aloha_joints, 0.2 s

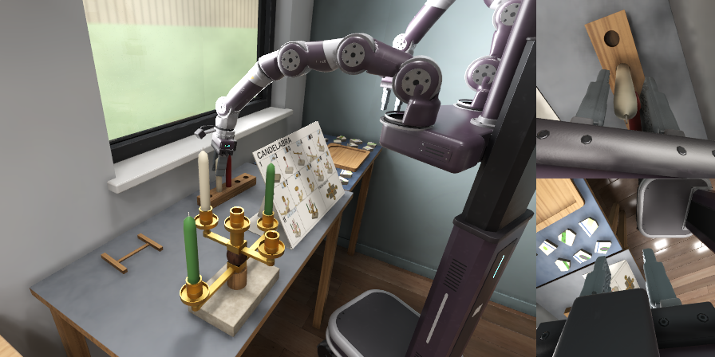R joints -15 -6 37 117 -1 32 95, 321 -121 320, 0 -1 -100, -98 -18 0, 40. L joints 31 73 14 47 -12 40 -122, 525 500 117, 3 17 -99, 99 -17 0, 37. Torso joints 816. Base. Camera -378 935 582, 73 -52 -44, -57 -82 5
[0.538, 1.271, 0.244, 0.822, -0.201, 0.698, -2.131, 0.39, -0.255, -0.110, 0.654, 2.036, -0.009, 0.562, 1.652, 0.43, 0.816, 0.000, 0.000, 0.000]

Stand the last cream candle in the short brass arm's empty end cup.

[0.538, 1.271, 0.244, 0.822, -0.201, 0.698, -2.132, 0.39, -0.255, -0.109, 0.654, 2.036, -0.009, 0.562, 1.652, 0.43, 0.816, 0.000, 0.000, 0.000]
